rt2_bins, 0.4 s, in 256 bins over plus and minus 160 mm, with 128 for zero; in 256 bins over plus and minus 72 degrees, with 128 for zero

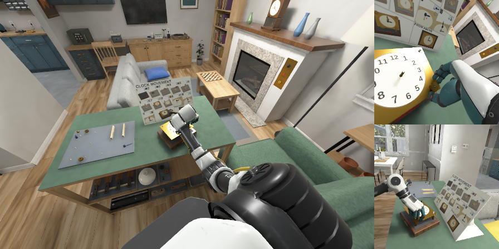R 515 -395 97, -1 0 -100, 65 -76 0, 31, tips 15 25 124, 24 72 126, 6 69 126, -10 40 64, -21 39 59. Base. Head -35 46. Camera 57 -50 698, 57 -40 -72, -58 -81 0

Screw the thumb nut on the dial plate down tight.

0 128 129 128 128 128 209 177 128 128 128 128 127 128 128 128 128 128 127 131 128 128 129 128 128 128 128 128
